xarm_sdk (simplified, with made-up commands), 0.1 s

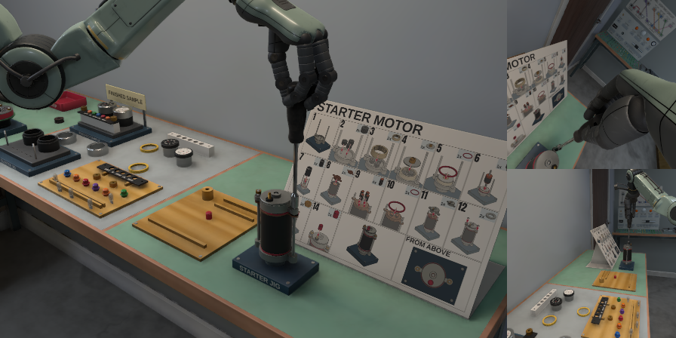R 740 104 338, 4 -2 -100, 90 -43 4, 18, tips 17 45 149, 27 77 150, 5 88 149, -16 63 143. Base. Camera 764 -689 580, -10 90 -42, 99 11 -1
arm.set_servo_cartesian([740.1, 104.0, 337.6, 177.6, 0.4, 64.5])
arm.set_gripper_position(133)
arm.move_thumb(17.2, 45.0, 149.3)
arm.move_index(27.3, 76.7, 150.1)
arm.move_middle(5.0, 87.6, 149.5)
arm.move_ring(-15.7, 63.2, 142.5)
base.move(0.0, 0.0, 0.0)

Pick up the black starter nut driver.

arm.set_servo_cartesian([740.3, 103.9, 337.5, 177.6, 0.4, 64.5])
arm.set_gripper_position(191)
arm.move_thumb(16.7, 40.2, 149.8)
arm.move_index(27.3, 79.6, 150.1)
arm.move_middle(5.0, 91.3, 149.5)
arm.move_ring(-15.7, 62.7, 143.5)
base.move(0.1, 0.0, 0.0)
